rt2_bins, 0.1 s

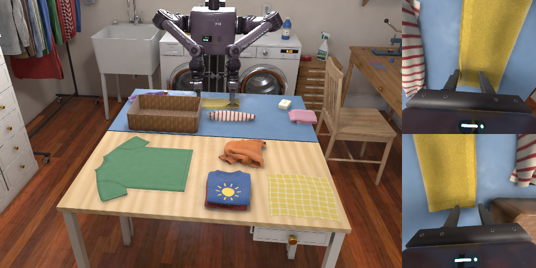R 542 -41 39, 8 8 -99, 99 14 9, 44. L 513 147 38, 8 2 -100, -99 -15 -9, 46. Base. Camera 2288 144 870, -85 -8 -51, -10 99 0

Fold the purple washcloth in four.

0 127 128 135 127 130 126 153 128 128 135 128 129 125 149 128 128 128
